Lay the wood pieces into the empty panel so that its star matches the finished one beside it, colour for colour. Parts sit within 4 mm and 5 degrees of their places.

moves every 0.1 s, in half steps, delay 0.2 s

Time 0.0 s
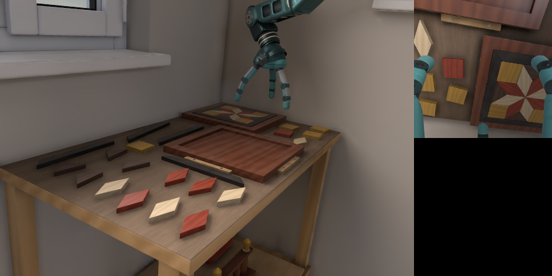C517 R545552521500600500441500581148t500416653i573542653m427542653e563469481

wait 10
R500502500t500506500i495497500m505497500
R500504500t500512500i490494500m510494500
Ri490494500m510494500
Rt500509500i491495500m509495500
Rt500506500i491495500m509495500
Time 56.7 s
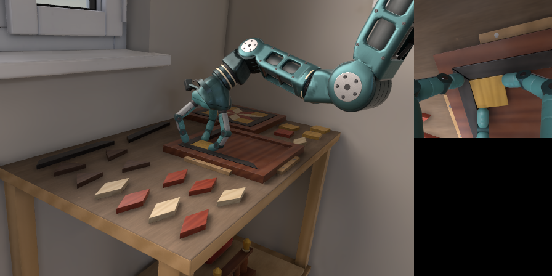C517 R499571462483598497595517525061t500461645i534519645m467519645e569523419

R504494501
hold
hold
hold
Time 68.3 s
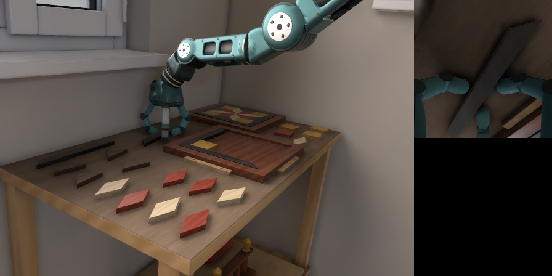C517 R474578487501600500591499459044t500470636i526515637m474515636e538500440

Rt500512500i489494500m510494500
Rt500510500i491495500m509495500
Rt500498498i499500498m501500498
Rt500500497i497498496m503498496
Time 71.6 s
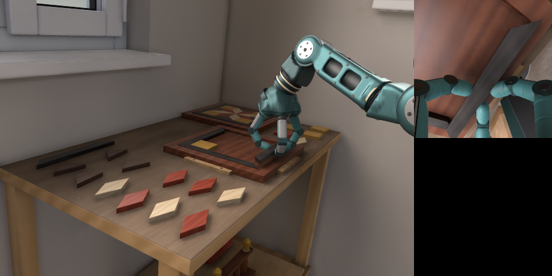C517 R544571453508600495584490447026t500476636i517510636m483510636e591526393

R498508499i499496498m501496498
R501510498502500501500i499496498m501496498
R500508500i499496499m501496499
R500506500i499496499m501496499
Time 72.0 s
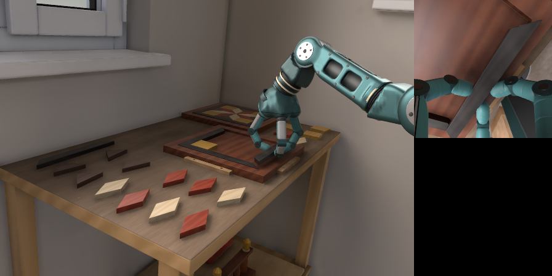C517 R544572453508600496583491446026t500476636i517510636m483510636e591526393

Ri499496499m501496499
Ri499496499m501496499
Ri499496498m501496498
R498500501i499496498m501496498
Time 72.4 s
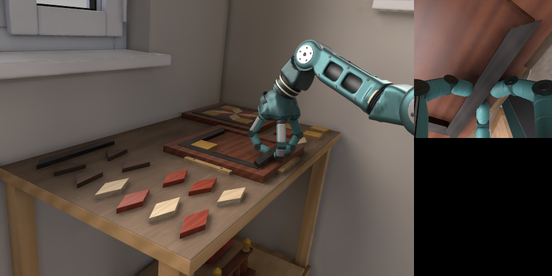C517 R544573453508600496584491446026t500476636i517510636m483510636e591526392

Ri499496498m501496498
R498502501i499496499m501496499
Ri499496499m501496499
Ri499496499m501496499
Ri499496499m501496499
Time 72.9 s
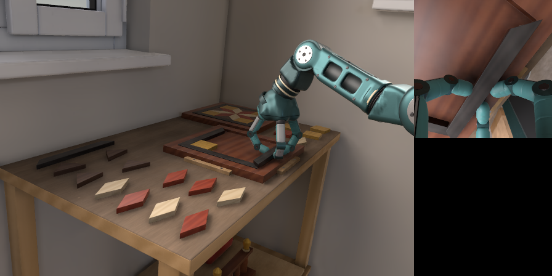C517 R544573453508600496584491446026t500476636i517510636m483510636e591526392

Ri499496498m501496498
Ri499496498m501496498
Rt500503499i500498499m500498499
Rt500501500i500499500m500499500
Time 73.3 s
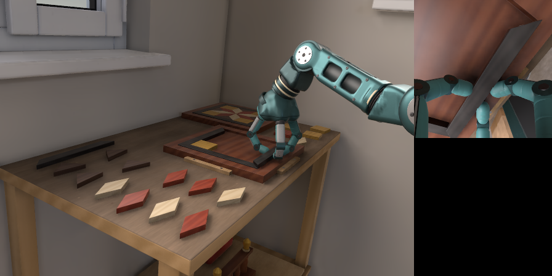C517 R544573453508600496584491446026t500476636i517510636m483510636e591526392

Rt500499500i501500500m499500500
Rt500498499i502501500m498501500
Rt500498499i502501500m498501500
Rt500497499i503502500m497502500
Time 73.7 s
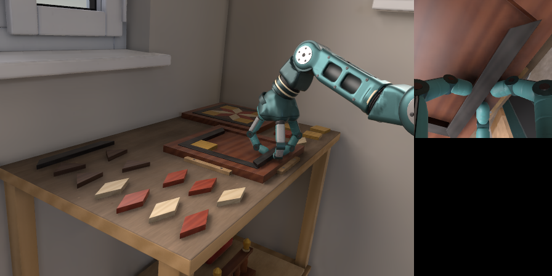C517 R544573453508600496584491446028t500474637i518510636m482510636e591526392

Rt500495500i506504500m494503500
Rt500498500
hold
hold
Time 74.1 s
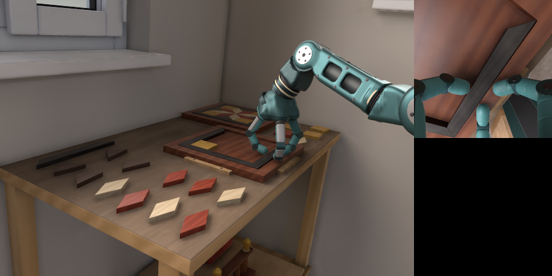C517 R544573453508600496584491446037t500470636i522513636m478513636e591526392

R502500499
R505500497
R506500495
R506500495
R505500497
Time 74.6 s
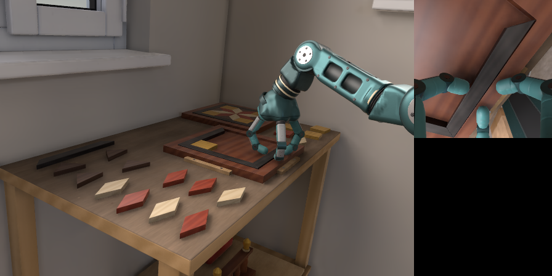C517 R544573453508600496584491446041t500471636i525514636m475514636e592526392

hold
R500498500
R498494501
R497494503
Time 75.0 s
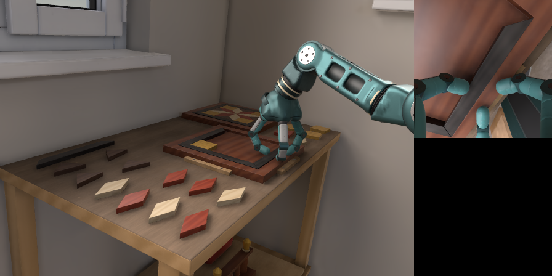C517 R545573452508600496584491446041t500471636i525514636m475514636e592526391

R498496501
hold
hold
hold
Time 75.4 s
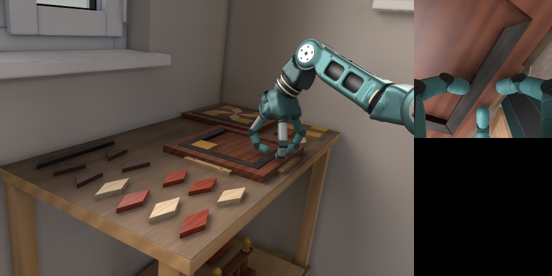C517 R545572452508600496584491446041t500471636i525514636m475514636e592526392

R500494500t500496502i504502502m495503502
R499488502t500493506i507504506m493504506
R503480505
R509476513
R528474541501500502500
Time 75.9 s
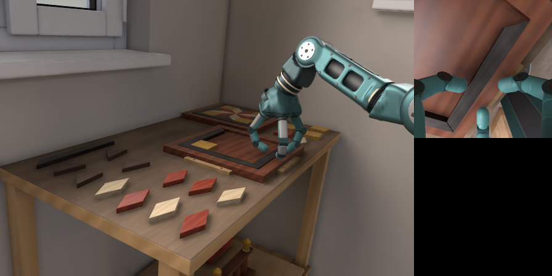C517 R545571452508600496584491446051t500466640i529517640m471517640e592526392

R548476572
R567482599501496504500
R575488614501492504500
R579494621501488504500
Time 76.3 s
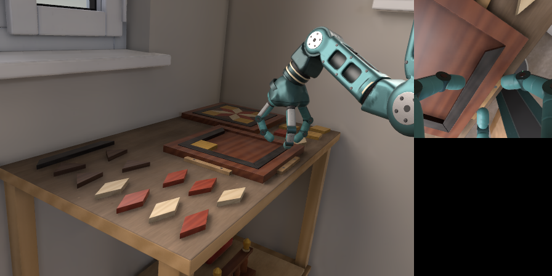C517 R551566463506600497584493446056t500464642i532518642m468518642e588527396

R579498621503484503500
R580500619503478503500
R580504617503476503500
R578508612503474503500
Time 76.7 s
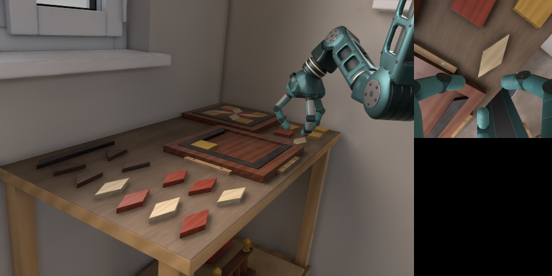C517 R567565488503600498589497455056t500464642i532518642m468518642e585525414

R568512601501474502500
R550516573501480502500
R529516544502488501500
R512512516
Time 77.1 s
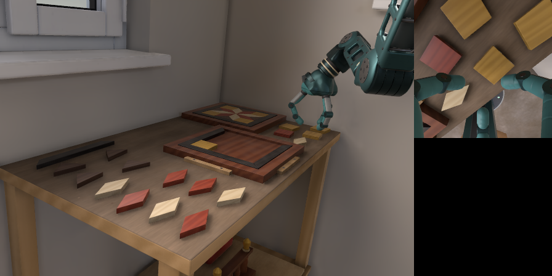C517 R582567510500600499596499471056t500464642i532518642m468518642e590518438

hold
hold
R498500499
hold
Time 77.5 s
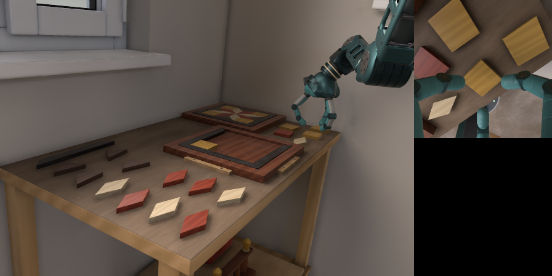C517 R585568513500600500597500475056t500464642i532518642m468518642e592514444

hold
R498510499500498500500
R498520499
R498528501
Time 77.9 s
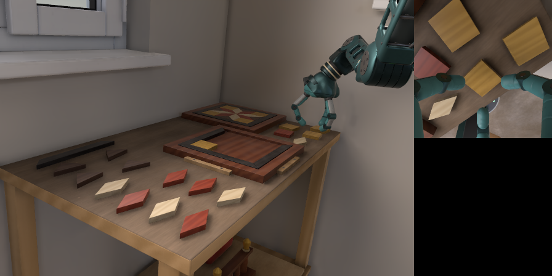C517 R585569514500600500597500475056t500464642i532518642m468518642e592514444

R499528502
R500522500
R500514500
hold
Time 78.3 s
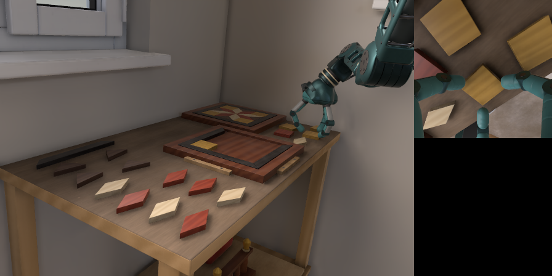C517 R584574514500600500597500476056t500464642i532518642m468518642e592514444

hold
Rt500499500
hold
Rt500502498i498499496
Rt500506494i496498494
Rt500505495i496498495
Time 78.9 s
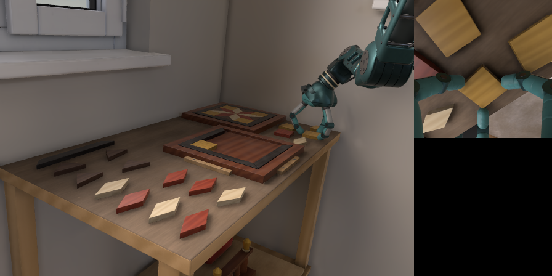C517 R584575514500600500597500475057t500463642i532518642m468518642e592514444

Ri500500499
Rt500499503i498499500m504498499
Rt500500503i495497499m508496497
Rt500503502i493496497m510495496
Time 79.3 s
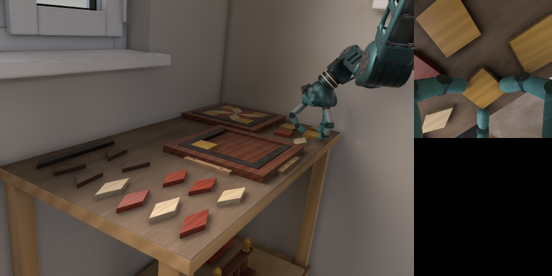C517 R584575514500600500597500475053t500467637i529517638m468519642e592514444

Ri493496498m508496497
Ri495497498m504498499
Ri496498499m505497499
Rt500505499i498499500
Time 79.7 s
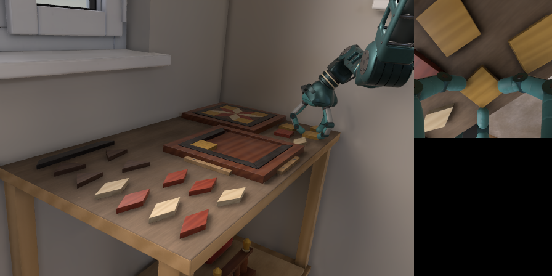C517 R584575514500600500597500476048t500466641i525514637m470517641e592514444

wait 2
R500500500
R500494500
R501484498t500506496i497499497m508495493
R495474494t500504494m506496493
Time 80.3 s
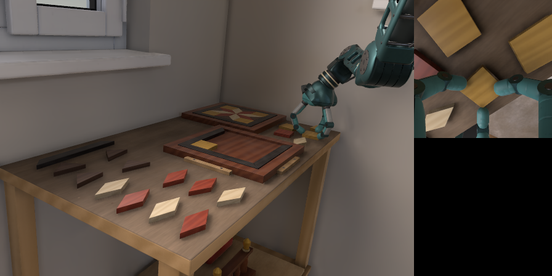C517 R584575514500600500597500476046t500466642i522513636m470517641e592514444

R477466472498504499500t500502497i502501501m501499497
R468470461498506499500
R479484473
hold
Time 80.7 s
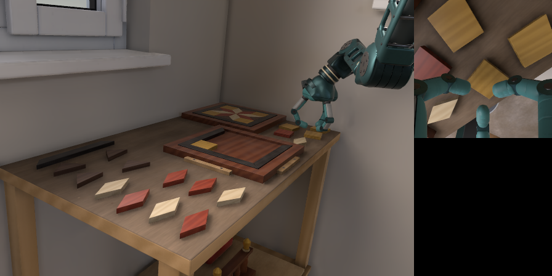C517 R583570512500600500597500475034t500473636i520512634m478513635e591515442

R499502502
hold
hold
hold
